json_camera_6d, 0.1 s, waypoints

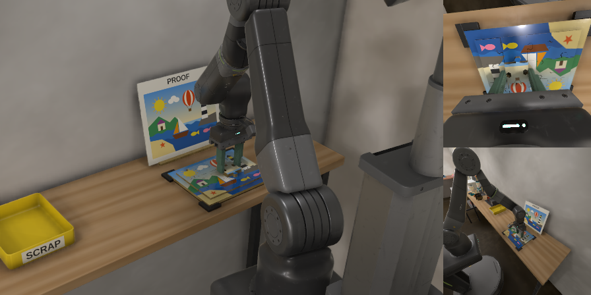R 20 46 1521, -5 87 49, -77 28 -58, 47. Base. Camera 822, 5 -87 -49
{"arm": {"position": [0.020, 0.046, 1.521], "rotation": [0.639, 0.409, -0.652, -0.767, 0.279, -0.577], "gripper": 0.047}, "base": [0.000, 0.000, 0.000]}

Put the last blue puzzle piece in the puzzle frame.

{"arm": {"position": [0.019, 0.051, 1.523], "rotation": [0.639, 0.409, -0.651, -0.767, 0.280, -0.577], "gripper": 0.041}, "base": [0.000, 0.000, 0.001]}
